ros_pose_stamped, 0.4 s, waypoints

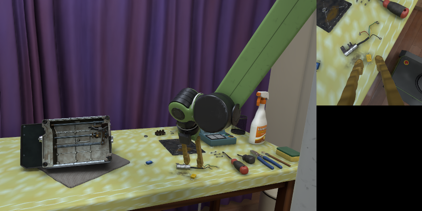R 480 120 76, 32 -37 -87, -75 -66 0, 30. Camera -254 566 461, 90 -37 -22, -37 -93 6
pose: {position: {x: 0.4804, y: 0.1205, z: 0.0762}, orientation: {x: 0.881, y: -0.400, z: 0.231, w: 0.104}}
gripper: {position: 0.0296}

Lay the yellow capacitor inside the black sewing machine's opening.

pose: {position: {x: 0.4960, y: 0.1090, z: 0.0191}, orientation: {x: 0.880, y: -0.404, z: 0.227, w: 0.102}}
